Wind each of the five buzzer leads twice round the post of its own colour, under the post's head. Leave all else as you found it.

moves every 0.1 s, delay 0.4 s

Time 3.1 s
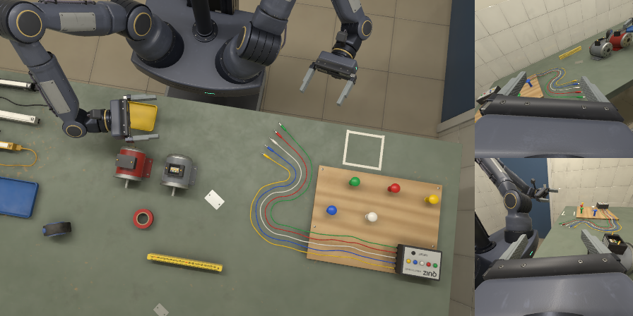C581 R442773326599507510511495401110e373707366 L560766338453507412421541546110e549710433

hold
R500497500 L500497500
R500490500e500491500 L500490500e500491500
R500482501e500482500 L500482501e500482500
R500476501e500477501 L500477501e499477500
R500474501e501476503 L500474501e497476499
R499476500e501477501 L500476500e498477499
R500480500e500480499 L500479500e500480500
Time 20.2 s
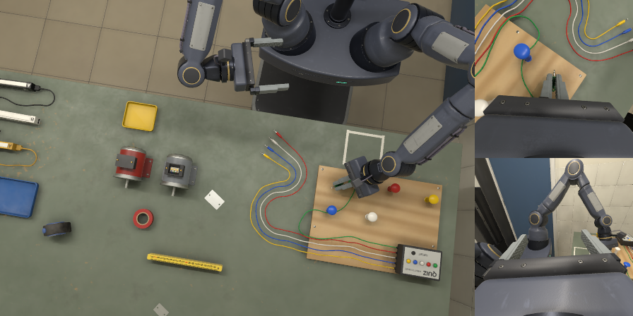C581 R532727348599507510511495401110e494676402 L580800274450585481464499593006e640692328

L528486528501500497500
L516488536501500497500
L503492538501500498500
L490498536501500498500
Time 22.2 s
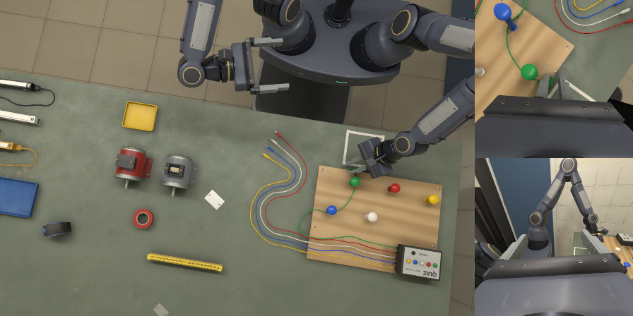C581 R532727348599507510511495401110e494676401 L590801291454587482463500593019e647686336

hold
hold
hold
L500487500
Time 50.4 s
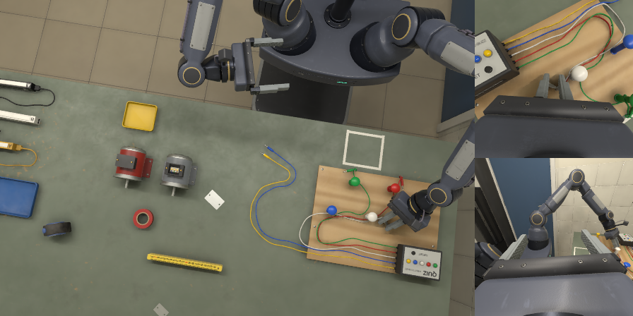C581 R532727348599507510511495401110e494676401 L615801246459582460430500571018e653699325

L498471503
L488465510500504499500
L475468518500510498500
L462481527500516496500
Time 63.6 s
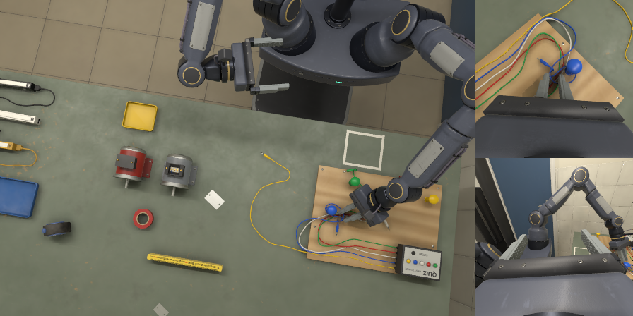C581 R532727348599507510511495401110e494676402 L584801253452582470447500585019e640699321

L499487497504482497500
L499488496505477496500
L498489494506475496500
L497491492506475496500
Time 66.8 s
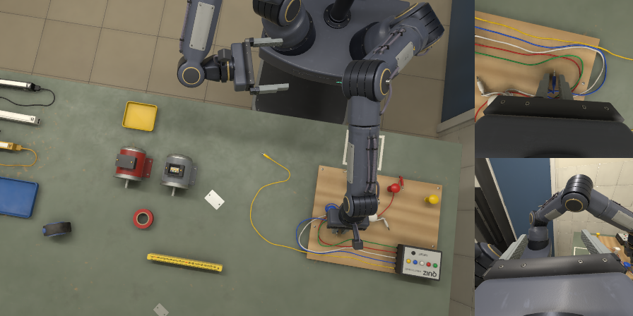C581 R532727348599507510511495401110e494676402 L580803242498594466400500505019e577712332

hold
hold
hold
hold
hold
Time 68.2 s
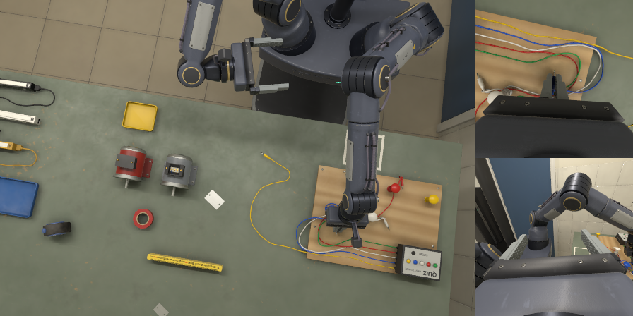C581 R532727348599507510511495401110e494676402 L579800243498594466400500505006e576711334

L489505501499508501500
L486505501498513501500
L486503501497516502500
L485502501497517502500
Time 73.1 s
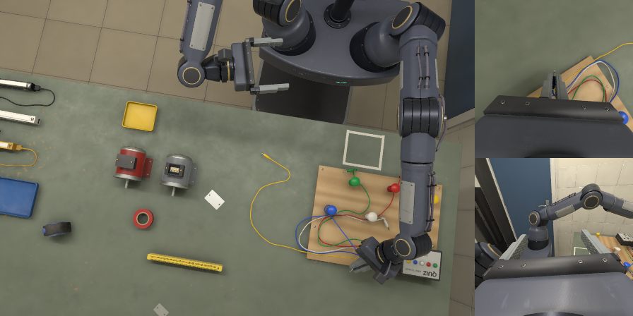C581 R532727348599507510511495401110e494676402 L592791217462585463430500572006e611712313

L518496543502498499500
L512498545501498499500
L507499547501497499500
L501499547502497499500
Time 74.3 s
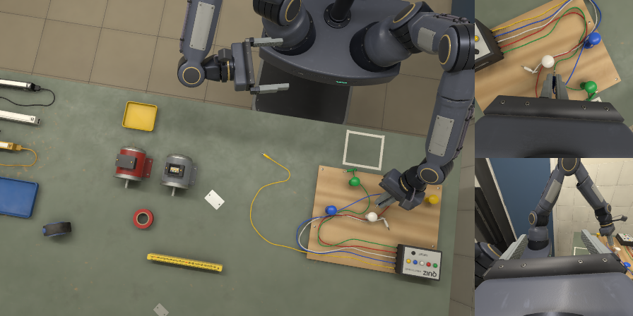C581 R532727348599507510511495401110e494676401 L608791263470588464423500564006e619683338

L501503501
hold
hold
hold
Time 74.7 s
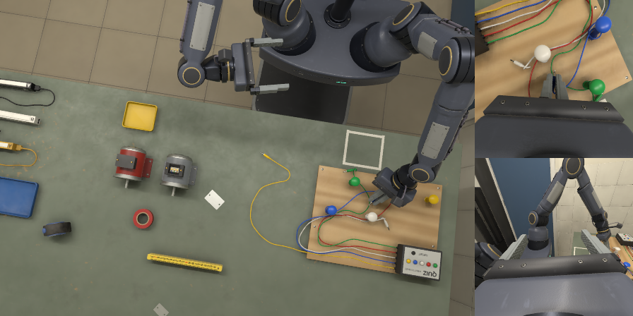C581 R532727348599507510511495401110e494676401 L607801265470589464423500564006e621686333

hold
L500499501
L499499501
hold
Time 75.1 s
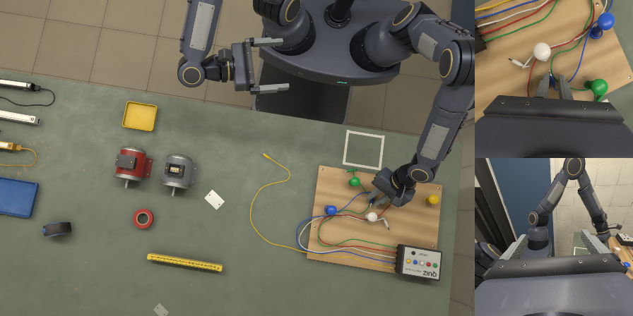C581 R532727348599507510511495401110e494676402 L607802265470589464423500564018e621687332

hold
hold
L501486501
L499472501499501500500
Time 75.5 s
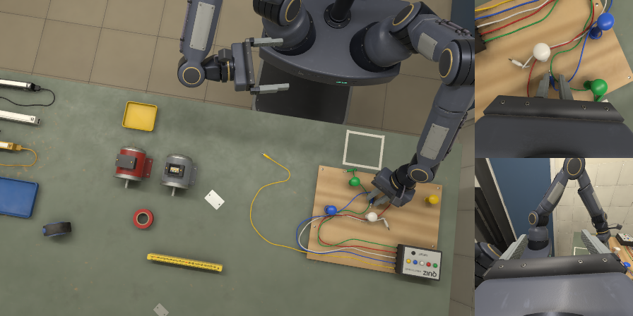C581 R532727348599507510511495401110e494676401 L607802265470589464423500564018e621687332

L489463506500506500500
L477464511500511499500
L462477517500518497500
L449494523501524497500
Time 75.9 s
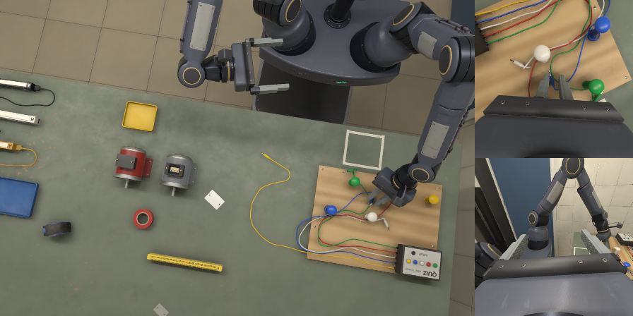C581 R532727348599507510511496401110e494676401 L607798265470588464423500564018e620686334

L443503526501527497500
L444504526500527497500
L444504526500527497500
L445505526501527497500
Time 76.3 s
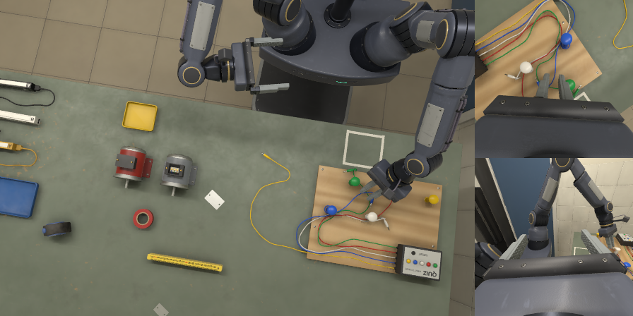C581 R532727348599507510511495401110e494676401 L594786271466589471439502579018e616680344

L445506526501527497500
L445507526501527498500
L445507526500526498500e468514499
L446507525500526497500
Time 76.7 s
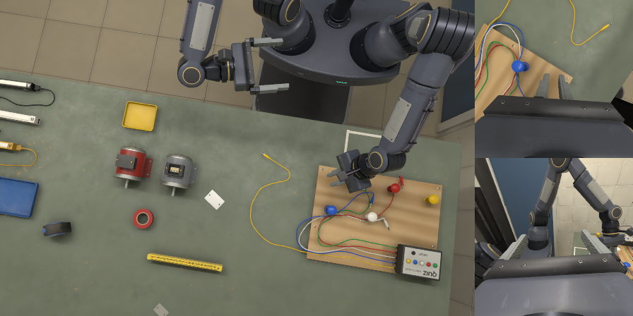C581 R532727348599507510511495401110e494676401 L566789283462592489480503598018e605682345

L446509526501527497500
L450512524501526498500
L461513519500521498500
L475512513500515499500
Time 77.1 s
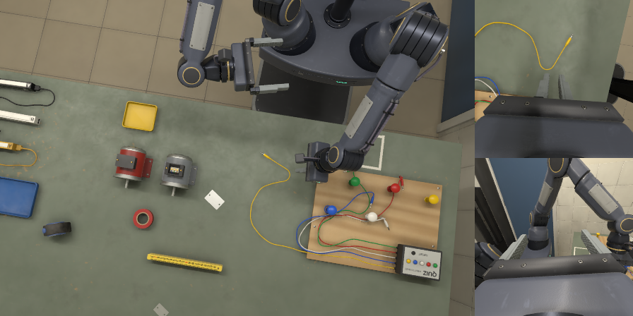C581 R532726348599507510511495401110e494676401 L545792292464593503515503599018e596686344

L487509508500508500500
L497505502
L501501500
hold
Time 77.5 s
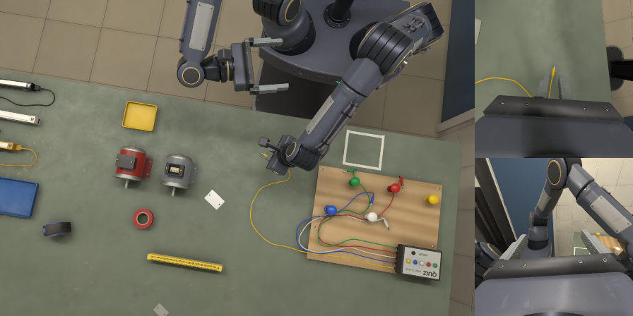C581 R531727348599507510511495401110e494676401 L525797301472595515548500587018e582695344

hold
hold
hold
hold
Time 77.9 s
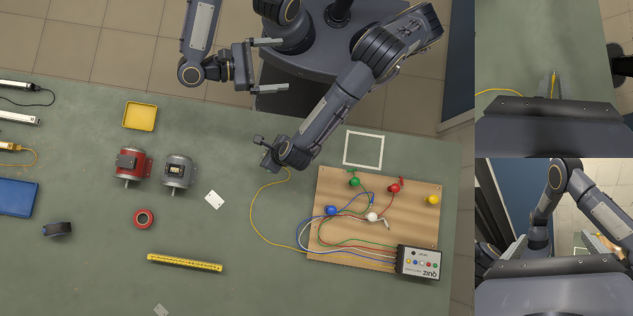C581 R532727348599507510511495401110e494676401 L523799302472595517552500585018e579698343

L502499501
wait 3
L501508501
L501516501
L502518501
L501514500
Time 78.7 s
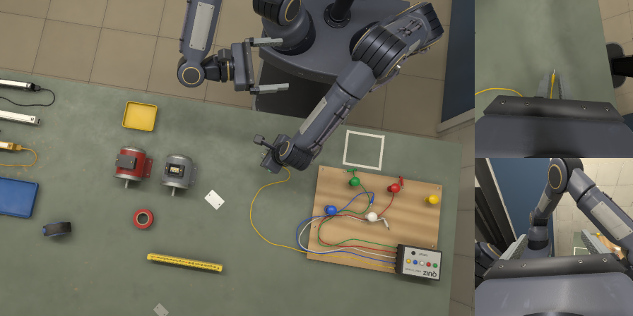C581 R531727348599507510511495401110e494676401 L523799303472595517552500585018e580698343

L501509500
L501505500
L501502501
hold
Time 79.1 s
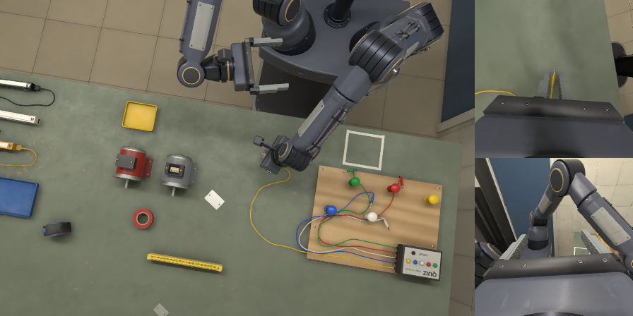C581 R531727348599507510511495401110e494676401 L524805303472595517552500585018e578700341

hold
L501499501500500500482
hold
hold
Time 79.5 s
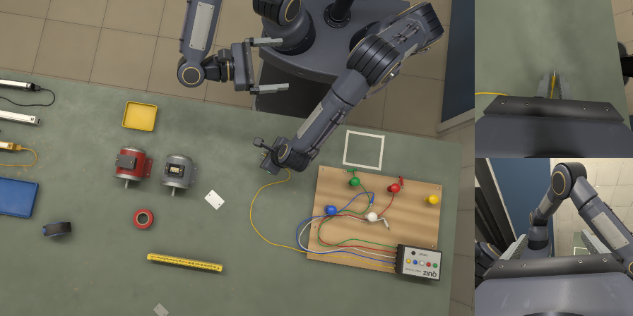C581 R531727348599507510511495401110e494676401 L524808303472595517552500585018e578702340

L501499500
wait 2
L501497501
L502490500
L503482497
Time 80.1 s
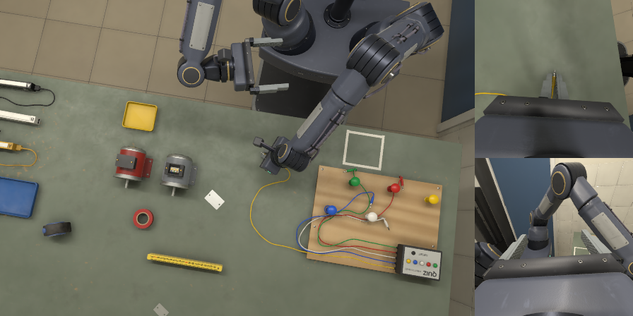C581 R531727348599507510511495401110e494676401 L524808303472595517552500585007e578702340

L504475492
L506473488
L505483492
L502494498
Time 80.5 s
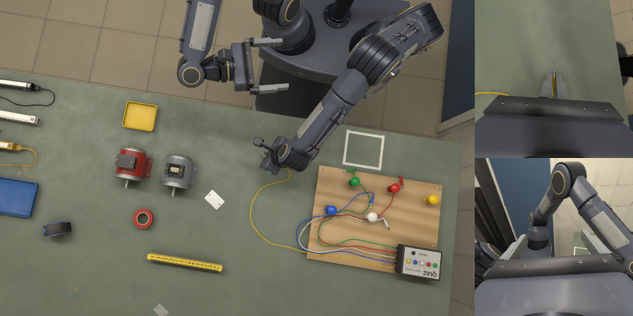C581 R531727348599507510511495401110e494676401 L524805302472595517552500585007e579700341

hold
L501499500
L503498498
L509492489
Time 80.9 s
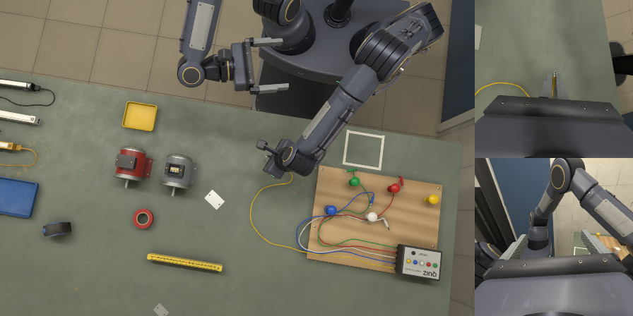C581 R532727348599507510511495401110e494676401 L525797299472595517552500585007e581698341

L516485477500499500500
L524483466501496501500
L529486460501492502500
L532492457501489502500
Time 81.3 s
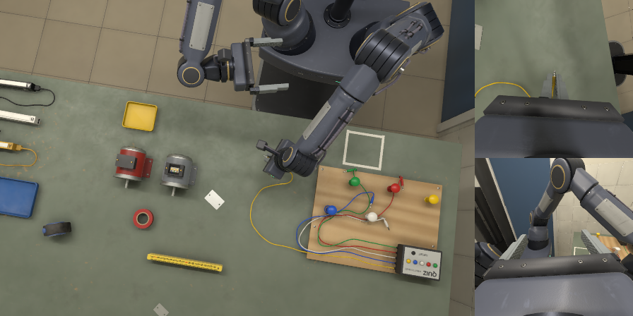C581 R531727348599507510511495401110e494676401 L526796298472595517552500585007e582698340

L532499457501487502500
L533506457501485503500
L533509458500485503500
L534508459500486503500e514516480
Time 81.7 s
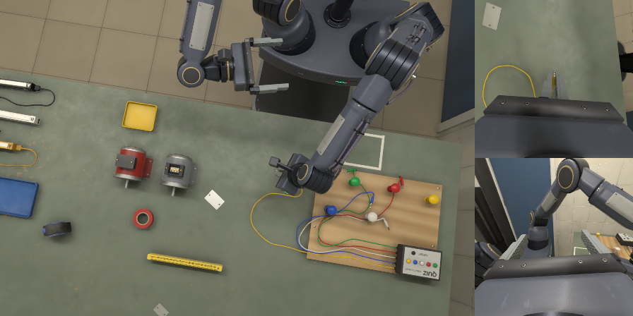C581 R531727348599507510511495401110e494676401 L535791284470594516547500588007e587698335

L536506458500486503500
L537503460500486503500
L539500463500485503500
L545499472500485503500
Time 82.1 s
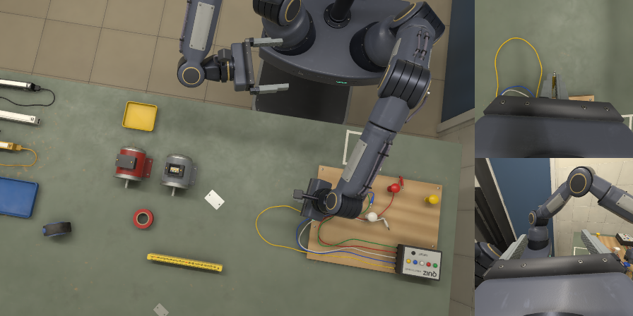C581 R532727348599507510511495401110e494676401 L548792265464593511527500596007e595703325

L549499482500486503500
L553499488499485503500
L555499490499485503500
L555499491499486503500
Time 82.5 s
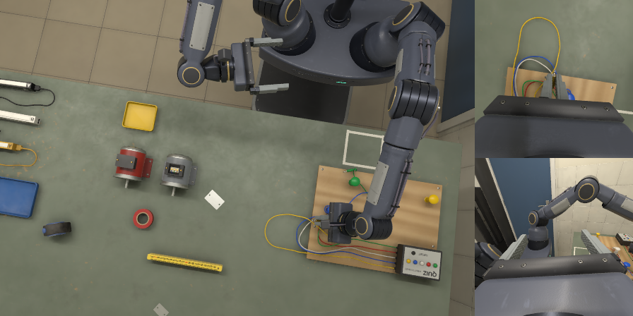C581 R532727348599507510511495401110e494676402 L564794248458591503506500600007e603710317

L554499493499486503500
L554499498499486502500
L555499504499485502500e523490506
L553499510499486502500e521488509
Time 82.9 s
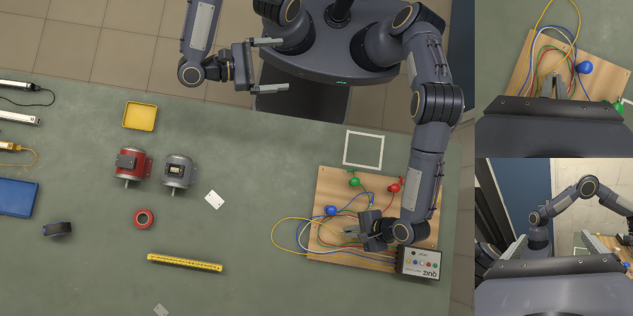C581 R532727348599507510511495401110e494676402 L587794241455589492483500599007e615706316

L552499513499486502500
L554503515500485502500
L552507515500486501500
L552511515499486501500
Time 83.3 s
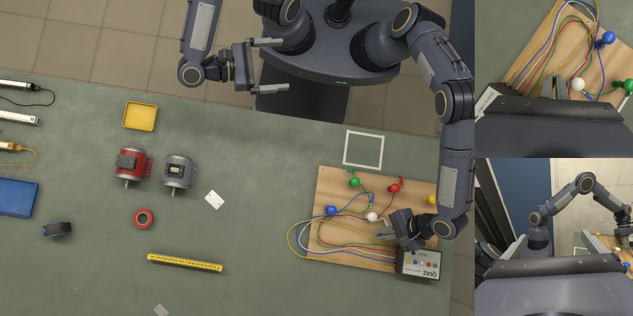C581 R532727348599507510511496401110e494676402 L611794240454587481462500593007e627702317

L552512515498485501500
L552508517498485502500
L550503519499486501500
L541500525500489500500
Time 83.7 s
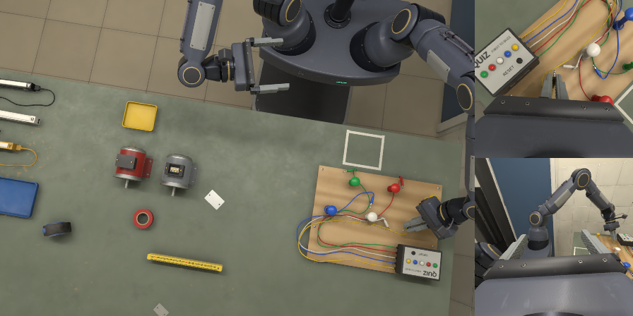C581 R532727348599507510511495401110e494676402 L633796245457585471444500583007e637698321

L531500532500492500500
L515500538501496499500
L500499541
L485499537502500498500e495482519
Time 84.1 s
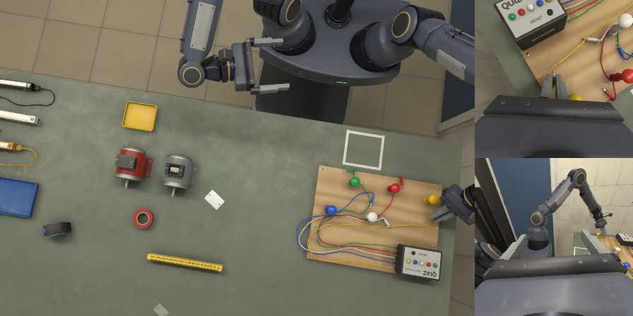C581 R532726348599507510511495401110e494676402 L655799252463584460427500568007e648697325

L473500530e490484516
L464500517502500499500
L459499506
L461499490
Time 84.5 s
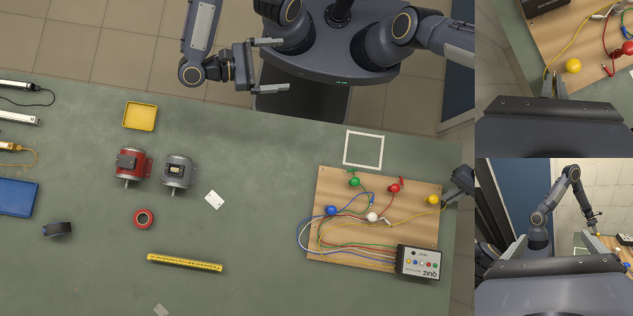C581 R532727348599507510511495401110e494676401 L663799268466584458422500563007e653690334

L468499477499500501500
L480499466498500502500
L492499461498500502500
L508499461498500502500
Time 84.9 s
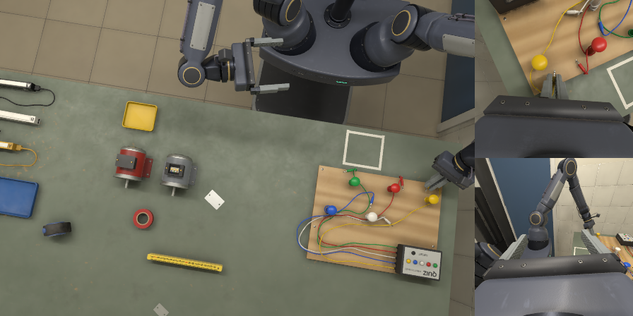C581 R532727348599507510511495401110e494676401 L649800276468586460422500562007e648684339

L522499467497500502500
L533499478
L540498491
L545497506
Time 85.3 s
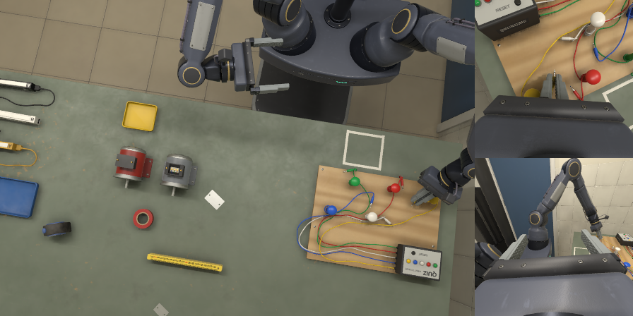C581 R532727348599507510511495401110e494676401 L639800262467585459422500562007e642688332

L545496520
L543495531500500499500
L539495539501500499500
L529497544502500499500
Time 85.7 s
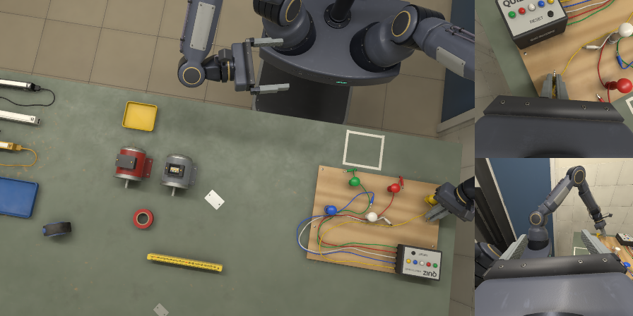C581 R532727348599507510511495401110e494676402 L652799252465583457422500562007e647695326

L518498548502500498500e506486519
L502498546502500498500
L488498542503500498500
L473499533503500498500
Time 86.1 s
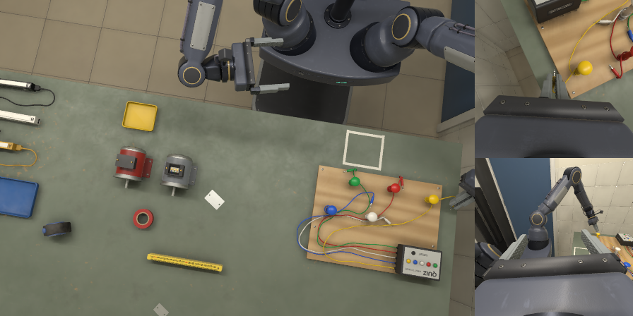C581 R532726348599507510511495401110e494676402 L670798264466583457422500562007e655693332

L462500524
L455500509502501499500
L451501495
L453501480500500500500
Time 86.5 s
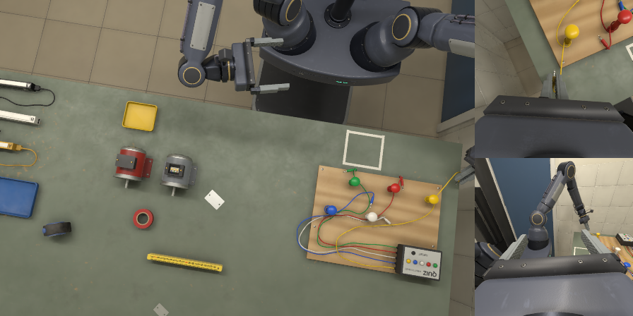C581 R532727348599507510511495401110e494676401 L673797283468585459422500562006e657686341

L460502469498500501500
L468502459498500502500
L476503453498500503500
L490502453497500503500
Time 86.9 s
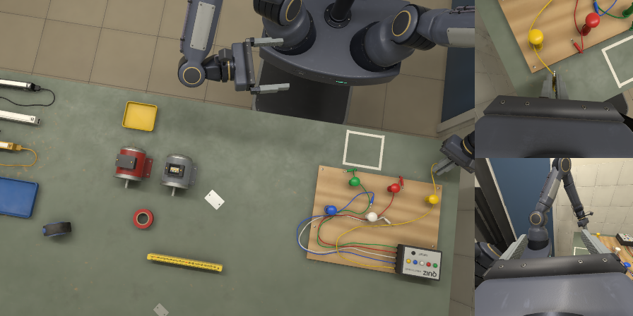C581 R532727348599507510511495401110e494676401 L654798287469587462422500563006e651681347

L503500454497500502500
L518499463497500501500
L530499472497500501500
L538498486
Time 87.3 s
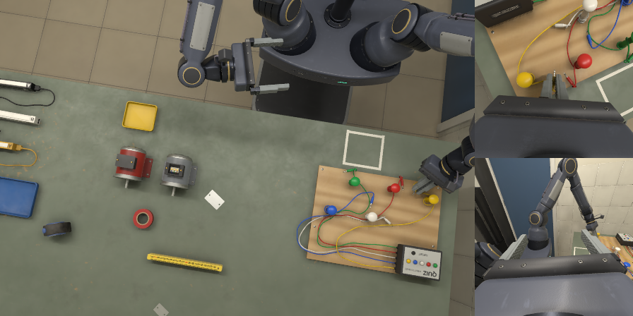C581 R532727348599507510511495401110e494676401 L640799271467586460422499563006e645685337

L540497499
L536495514
L530493525
L519495531501499499500e505490513
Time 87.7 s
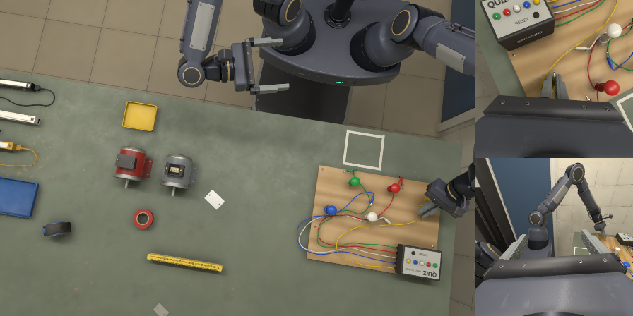C581 R532727348599507510511495401110e494676401 L646800254465583457422500563006e645693328

L508500529502500499500e500491511
L501506521502500499500
L499510513501500499512
L499507506
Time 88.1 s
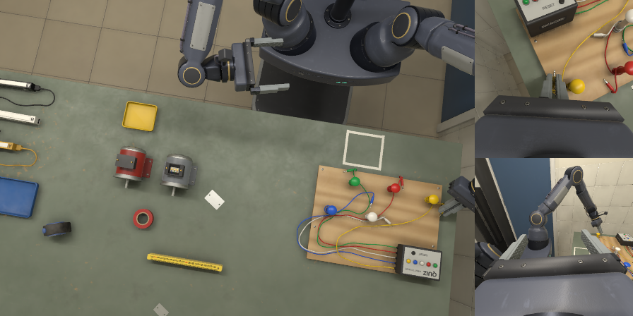C581 R532727348599507510511495401110e494676401 L661798258465583456422500563006e652693330

L500502502
hold
hold
hold
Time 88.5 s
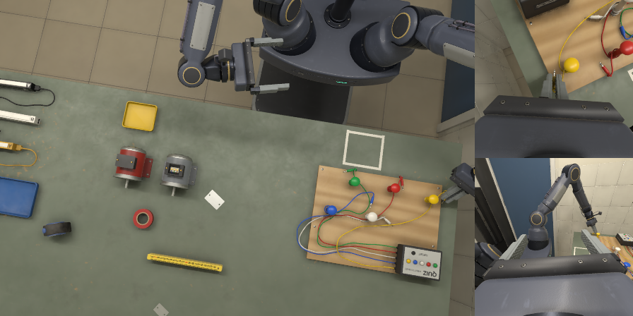C581 R532727348599507510511496401110e494676401 L663800267467584458422500562006e653691333

hold
hold
hold
hold
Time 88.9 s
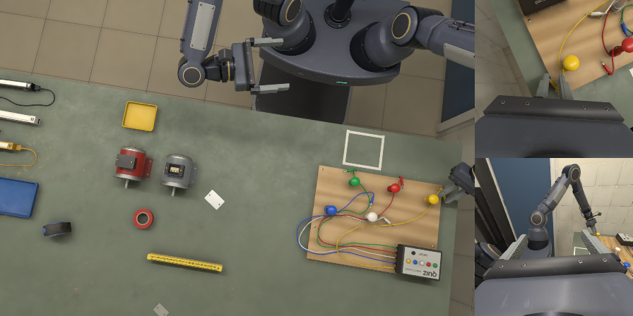C581 R532727348599507510511495401110e494676401 L663801267467584458422500562018e653691333

L499499501
hold
L499499501
hold
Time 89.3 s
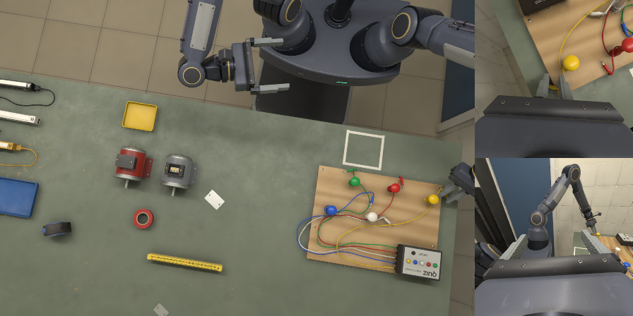C581 R532727348599507510511495401110e494676401 L663801267467584458422500562018e653691333

hold
hold
hold
L500487501
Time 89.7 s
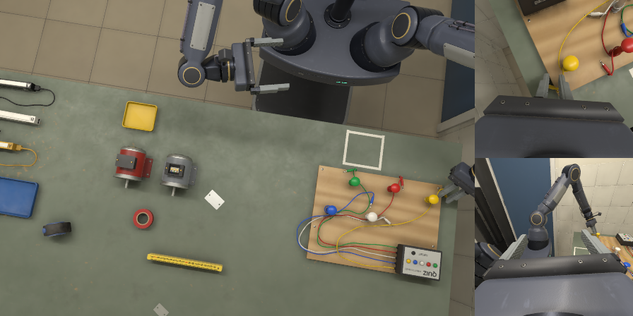C581 R532727348599507510511495401110e494676401 L663801267467584458422500562018e653691333

L500473502500500500540
L497460509500500500540
L495454517500500500540
L492454528500500500540
